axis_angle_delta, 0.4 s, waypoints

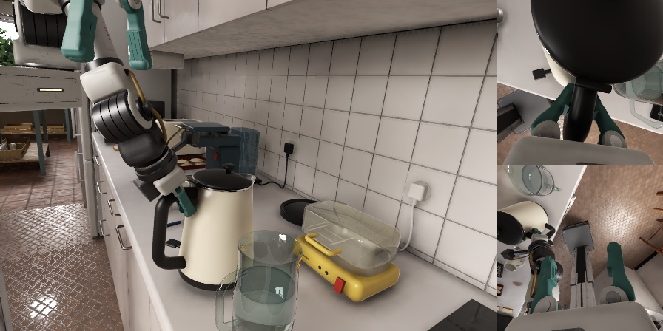R 502 -150 412, 0 0 -100, 0 -100 0, 72. L 490 41 170, 33 42 -85, 78 -62 -1, 5. Camera 701 -404 388, -21 94 -26, 97 24 7

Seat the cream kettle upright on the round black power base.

right position: -0.3 -0.1 0.1; rotation: 0.03 -1.00 -0.09 0.1
left position: -0.2 -0.2 3.1; rotation: 0.68 -0.74 0.01 2.3; gripper: 0.0
